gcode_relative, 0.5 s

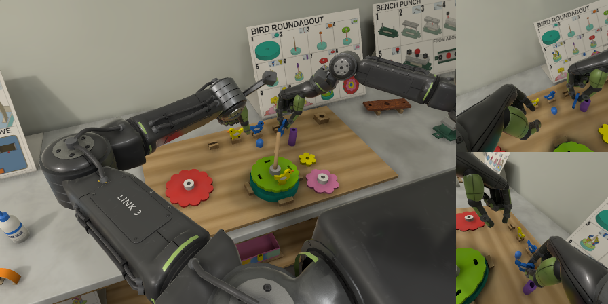R 583 -97 93, -19 30 -94, 84 55 1, 0, tips 15 38 124, 16 54 125, 7 45 63, -10 43 56, -22 42 51. L 563 35 135, 3 -36 -93, -100 -3 -2, 10, tips 15 -29 124, 15 -64 126, 6 -43 74, -10 -40 66, -21 -39 59. Base. Camera -38 265 641, 70 -21 -68, -32 -95 -4

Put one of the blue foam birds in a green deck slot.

T1 G91 G1 X-42.0 Y16.8 Z7.1 A0.1 B0.0 C20.9 S0.0
T2 G91 G1 X76.1 Y-40.5 Z6.7 A0.3 B1.2 C-1.6 S9.7
